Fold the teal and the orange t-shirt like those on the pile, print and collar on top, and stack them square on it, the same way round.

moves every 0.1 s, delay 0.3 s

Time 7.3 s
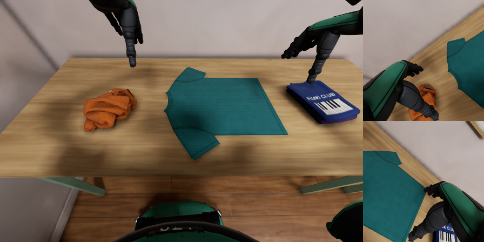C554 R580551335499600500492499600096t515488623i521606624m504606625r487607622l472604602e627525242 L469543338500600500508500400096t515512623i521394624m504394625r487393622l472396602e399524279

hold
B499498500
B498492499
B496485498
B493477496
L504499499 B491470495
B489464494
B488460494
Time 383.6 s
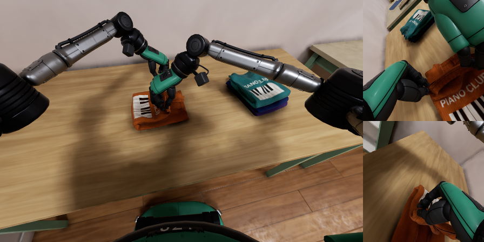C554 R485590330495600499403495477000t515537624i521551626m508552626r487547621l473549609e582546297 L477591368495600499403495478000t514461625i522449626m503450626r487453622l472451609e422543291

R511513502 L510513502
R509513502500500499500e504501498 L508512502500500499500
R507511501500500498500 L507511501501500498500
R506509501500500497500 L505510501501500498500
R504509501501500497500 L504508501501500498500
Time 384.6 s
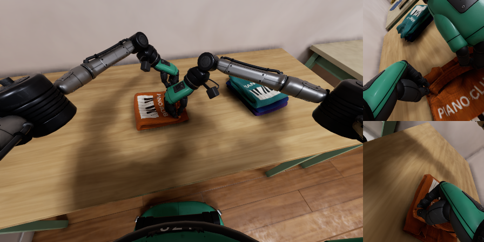C554 R495603333499600500403499477000t515537624i521551626m508552626r487547621l473549609e586550294 L487603370499600500402499478000t514461625i522449626m503450626r487453622l472451609e431548292

hold
Rt506543475i497474486 L500499500t508454472i496528485m502514492
R501499500t504531485i498485493m496493495r500506501l498506501 Lt506467483i498517492m502506495r499493501l498494501
R502499500t501505497i499505499m497507499r499518502l497518501 L502499500t502495496i499496499m500490499r499486501l498486501
R503500500t500485500i500519500m498516499r499522501l499524500 L504500501t501516500i500480500m499482500r499477500l500476500
R505501500t501480501i500520500m499520500r501515499l501517500 L505500501t502522500i501479499m500485499r501484500
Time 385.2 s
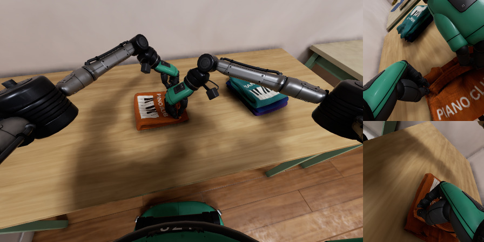C554 R495603333500600500403500477000t515537624i521551626m508552626r487547621l473549609e586550294 L487604370500600500402500478000t514461625i522449626m503450626r487453622l472451609e431549292

R507501501t500478501i500520499m499519500r501509498l501508499 L506501501t501523501i500480499m500484500r502491499
R509500501t500491500i500508499m499508500r501506499l501505499 L509501501t500510500i500492499m500492499r501494499l501495499
R511500501t500499500i500501500m500501500l501504499 L511501502t500501500i500499500m500496500
R512501501i500498500 L512500503
R513501502 L513500503
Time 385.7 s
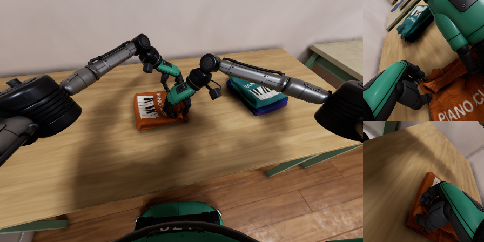C554 R497604333500600500403500477036t515521625i521572626m504572625r487569622l471572610e588550293 L489604371500600500402500478034t515478624i521427625m504431625r487431622l472427609e433549292

R514501502 L514500503i500501500r500499500
R515500502 L515500503
R515498502 L515498503
R514496502 L514496503
R512493501 L512493502
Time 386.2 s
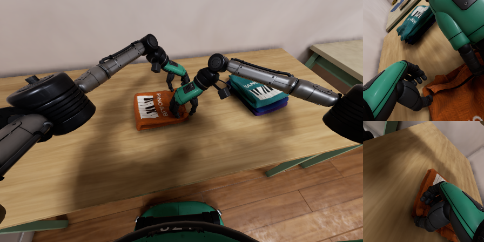C554 R504604334499600500403499477038t515520625i521573625m504573625r488573621l472576609e592550291 L496605372500600500402500478038t515480624i521426625m504427625r487427621l473425609e442548293

R510489501e507491498 L510490501e511489501
R508484501 L507485501
R505481501 L505480502
R503480500 L503480501
R501481500 L500481500
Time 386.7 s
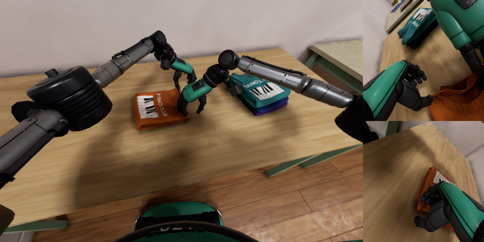C554 R511601335499600500403499477038t515520625i521573625m504573625r488573621l472576609e596548288 L503602374500600500402500478038t515479624i521427625m504427625r487426621l473425609e451544294

R500488500 L499488500
R499495500
L500499499
hold
hold
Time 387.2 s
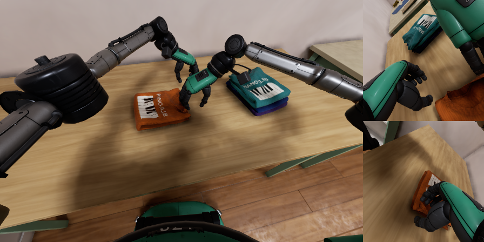C554 R512592335500600500403500477038t515520625i521573625m504573625r488573621l472576609e597545289 L504593375500600500402500478038t515479624i521427625m504427625r487426621l473425609e451540295

R497500498500506500500t500497500i500503500m500503500r500503500l500503500 L499500500t500503500i500497500m500497500r500497500l500497500
R495499496500512500500t500492500i500509500m500508500r500509500l500508500 L498500500499500500500t500509500i500492500m500492500r500491500l500492500
R495499495500514500500t500490500i500510500m500510500r500511500l501507500 Lt500511500i500490500m500490500r500490500l500490500
R495499495500514500500r500508500 L499500499
R494499496500515500500l500503500 L499500499499501500500l500496500
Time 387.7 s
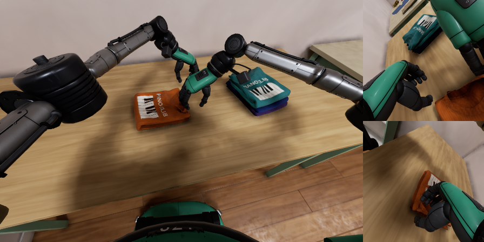C554 R512592335500600500402499481039t515520625i521574625m504574625r488574621l472576609e598545288 L504593374500600500403500478039t515480624i521426625m504426625r487426621l473424609e450540295

R494499496500516500500l499503500 L497500499t500501500
R494499495500516500500e506494496
R494499495500516500500l500501500e505493497 L497500500499500500500
R493499496500516500500 L498500499
R493499496500516500500 L498500499
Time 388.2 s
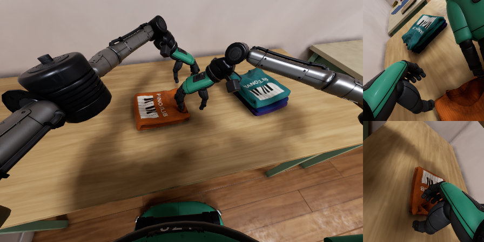C554 R509592333499600500400500509058t515510625i521583625m504584625r487584621l473585609e602544285 L503593374500600498402499479059t515490624i521417625m504416625r487416621l473413609e452540295

R493499496500517500500 L497501500499500501500
R493499496499518501500 L497501500
R494500496499518501500 L499500499
R494500495499518500500 L497500499499500500500
R493499495500518500500 L497500499
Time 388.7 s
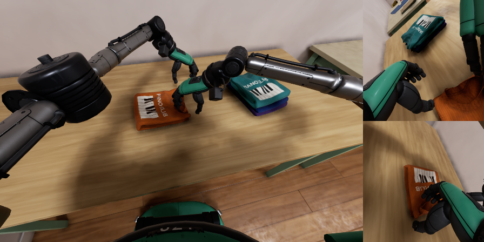C554 R505592330499600500408500538058t515510625i521583625m504584625r487584621l472586609e603542284 L502594374499600497402499479059t515490624i521416625m504416625r487416621l473413609e454539295

R493499496500518500500 L498500499499501501500
R493500497499518500500e493499507 L497501499
R494500497499518500500 L499500499
R493499497499518501500 L497501500
R493499498500518501500 L497500500499500501500
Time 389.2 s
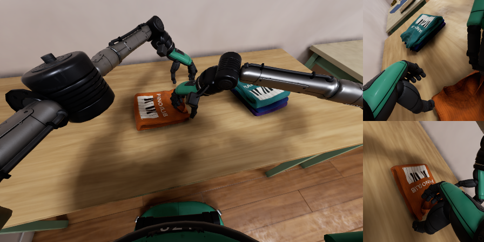C554 R502592328498600499426499567058t515510625i521583625m504584625r487584621l472586609e602543286 L501594374499600495402498479059t515490624i521416625m504416625r487416621l473413609e456539294

R493500498500518500500 L497501499
R494500498499518500500 L499500498
R493500498499518501500 L497501499
R493501498499518501500 L496501499499500501500
R493502498499517500500 L497502499
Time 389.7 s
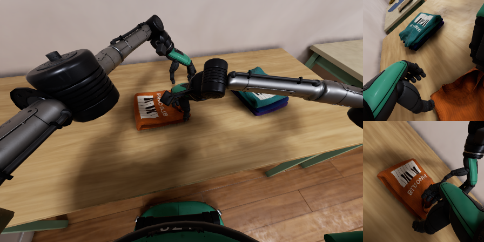C554 R498592327497600499452500588058t515510625i521583625m504584625r487585621l472586609e596544290 L500594373497600494402496480059t515490624i521416625m504416625r487416621l473413609e457538294

R495502498499517500500e482502509 L499501499
R495502498499517500500e482501508 L498501499500500501500
R494503499499517501500e482503507 L497502499
R494504498499516501500 L497502498
R494504498499516500500 L497502499499500501500
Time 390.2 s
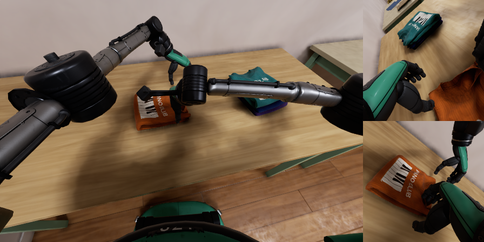C554 R495593326495600498484501599058t515510625i521583625m504584625r487585621l472586609e587546294 L498595373496600493402495480059t515490624i521416625m504416625r487416621l473413609e455539294

R494503499499516500500 L498502499
R495503499499515501500 L500502499
R496504499499515501500 L497502499500500501500
R495504500499515501500 L497502498
R495504500499514501500 L497502499500500501500
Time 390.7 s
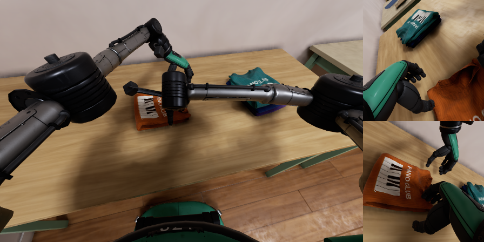C554 R492595326493600498515503599058t515510625i521584625m504584625r487585621l472586609e577549298 L497596372495600492402493480059t515490624i521416625m504416625r487416621l473413609e455539294

R496504500499513500500 L498502499499500501500
R497504499499513500500e485502503 L499502499
R496504499499513501500e486496504 L499502499500500501500
R495503500499512501500e487492505 L498502499500500502500
R496503501500511501500e489490504 L498501499
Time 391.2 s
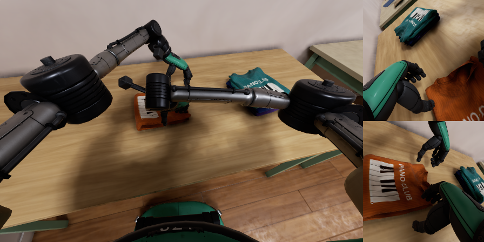C554 R489597326490600499540505591058t515510625i521584625m504584625r487585621l472586609e569553299 L495598372493599491402491480059t515490624i521416625m504416625r487416621l473413609e454540294

R499505501500508500500e493493503 L498502499
R501506501499506500500e497495502
R503507502499504501500e500497501 L500502499
R504507504499503501500e502496501 L500501500
R505506505499503500500e503494501 L499502499
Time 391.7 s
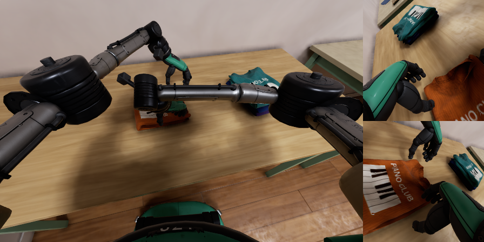C554 R487599326489599500559507581058t515510625i521584625m504584625r487585621l472586609e563550301 L494599371491599491403490480059t515490624i521416625m504416625r487416621l473413609e452541295

R506504506e504494501 L499502499
R509502509e508495500 L499502499
R511502510 L499502499
R507501507
hold
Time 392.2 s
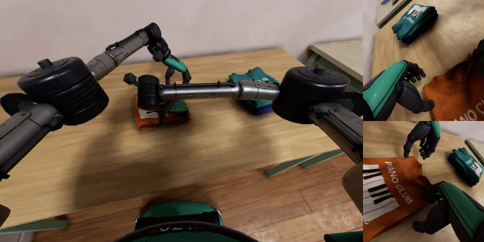C554 R490602328488599499564509577058t515510625i521584625m504584625r487585621l472586609e564547301 L494600371491599491403490480059t515490624i521416625m504416625r487416621l473413609e450541295

R500499500 L500500499
hold
hold
R506500505 L500501500
R512501511 L500502499
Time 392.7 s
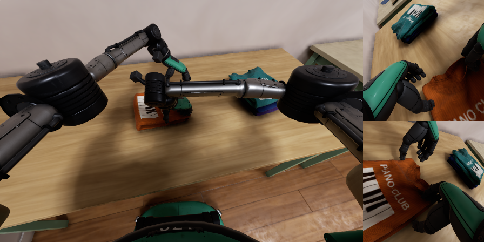C554 R492603331488599499564509577058t515510625i521584625m504584625r487585621l472586609e566547301 L494601371491599491403490480059t515490624i521416625m504416625r487416621l473413609e450542295

R513501513 L500502499
R512501512 L499502499
R511500510 L499502499
R510500509 L499502500
R510500508 L499501500
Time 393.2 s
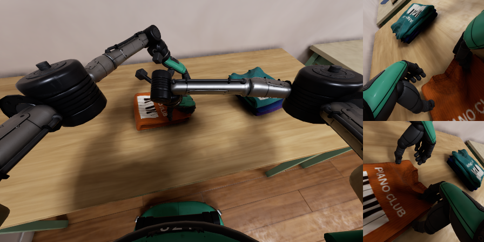C554 R496603335488599499563509577058t515510625i521584625m504584625r487585621l472586609e569546300 L494601371491599491403489480059t515490624i521416625m504416625r487416621l473413609e449542294

R508500507 L500501499
R505500504
hold
hold
hold
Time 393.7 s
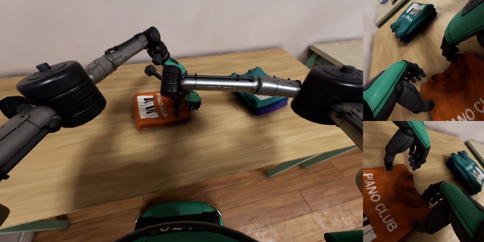C554 R501604340488599499563509577058t515510625i521584625m504584625r487585621l472586609e573546300 L493603370491599491403490480059t515490624i521416625m504416625r487416621l473413609e448543294

R499501499 L500501500
R499502499 L500503500
R499503500 L500504499
R499503500 L500505499
R499504499 L499506499
R499505499 L500506499
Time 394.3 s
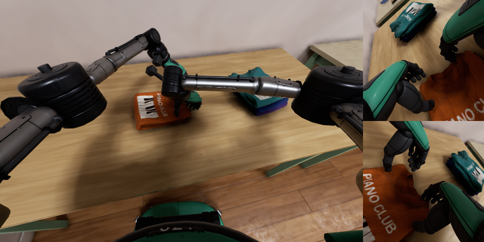C554 R502604340488599499563509577058t515510625i521584625m504584625r487585621l472586609e574546300 L493604370491599491403490480059t515490624i521416625m504416625r487416621l473413609e449543294

R499505500e499499500 L500506499
R499504500 L500507499
R499503500 L500506499
R499504499 L500506500
R499503499 L500504500
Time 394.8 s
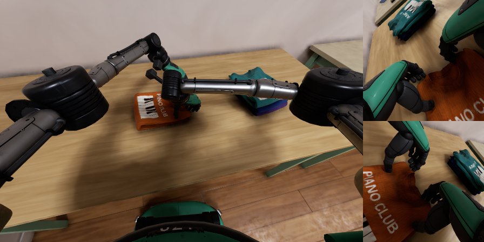C554 R501607340488599499564509577058t515510625i521584625m504584625r487585621l472586609e573547300 L493607370491599491403490480059t515490624i521416625m504416625r487416621l473413609e449545294

R499503499 L500503499
hold
hold
L500500500
hold
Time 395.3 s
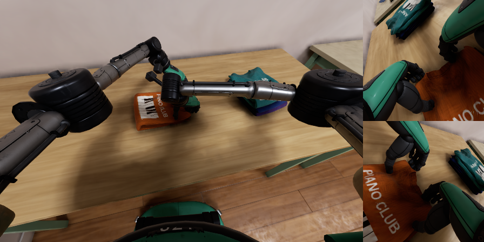C554 R501609340488599499563509577058t515510625i521584625m504584625r487585621l472586609e572548300 L493610370491599491403490480059t515490624i521416625m504416625r487416621l473413609e451546294

hold
R499501499499500502500t500503500i500497500m500497500r500497500l500497500 L498501500501500503500t500497500i500503500m500503500r500503500l500504500
R498502497497500503500t500505500i500495500m500495500r500495500l500495500 L497503499501500506500t500495500i500505500m500505500r500505500l500506500
R498501497497500503500i500495500r500495500l500495500 L497502499501500505500t500495500i500505500r500505500l500506500
R498501498498500502500t500504500i500495500m500495500r500495500l500495500 L496502499500500503500t500495500i500505500m500505500r500505500l500506500
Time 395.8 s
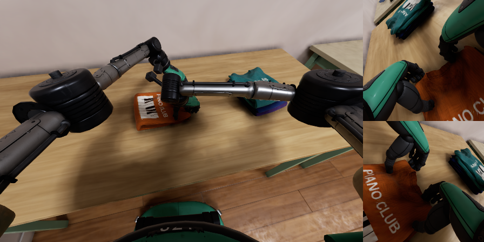C554 R500609340488599499563509577058t515510625i521583625m504584625r487584621l472586609e572548300 L493610370491599491403489480059t515490624i521417625m504416625r487416621l473413609e451546294

R498502498498499501500t500504500i500495500m500496500r500495500l500495500 L496502499500500502500t500496500i500505500m500505500r500505500l500506500
R498502498498499501500t500504500i500495500m500496500r500495500l500495500 L496501500t500496500i500505500r500505500l500506500
R498501498498500501500t500504500m500496501r500495500l500495500 L496501500499500502500t500496500i500505500m500504500r500505500l500506500
R498501498498500501500t500504500i500496501m500496501r500495500l500495500 L497501499t500496500i500505500m500504500r500505500l500506500e502495501
R498502498t500504500i500496500m500496500r500495500l500495500 L498501499t500496500i500505500m500504501r500505500l500505500e498496501
